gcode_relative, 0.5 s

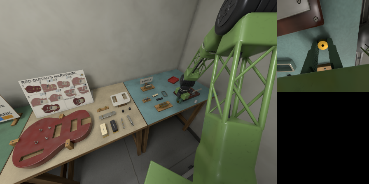R 704 136 3, 0 0 -100, -65 -76 0, 23. Base. Camera 17 230 635, 69 31 -65, 41 -91 0

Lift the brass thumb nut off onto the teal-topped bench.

G91 G1 X0.0 Y0.0 Z0.0 A0.0 B0.0 C0.0 S39.6
